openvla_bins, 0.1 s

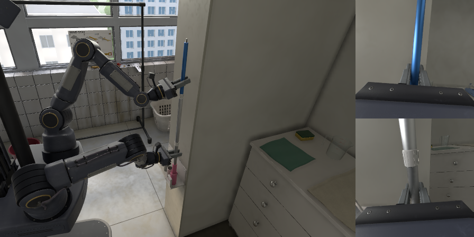R 5 193 1310, 87 -9 49, 46 51 -72, 19. L 41 -176 1066, 90 -42 13, 35 53 -77, 17. Base. Camera 1715, 7 -83 -55

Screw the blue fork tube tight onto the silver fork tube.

127 127 129 130 109 115 21 128 129 127 125 150 143 23 128 128 128
